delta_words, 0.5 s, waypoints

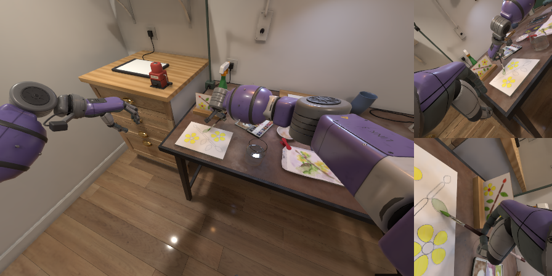R 79 453 573, 47 86 20, -46 4 89, 0, tips 17 37 106, 19 54 108, 6 45 63, -10 43 56. L -272 333 382, 20 96 20, -69 28 -67, 32, tips 15 -23 124, 21 -70 126, 4 -70 125, -13 -71 122. Base. Camera 522, 0 72 69, 100 0 0

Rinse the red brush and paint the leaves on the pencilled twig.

R left 12 up 8 near 57 cw 1t501512494i503487489m500500500r500500500 L right 0t500500500m500500500r500500500
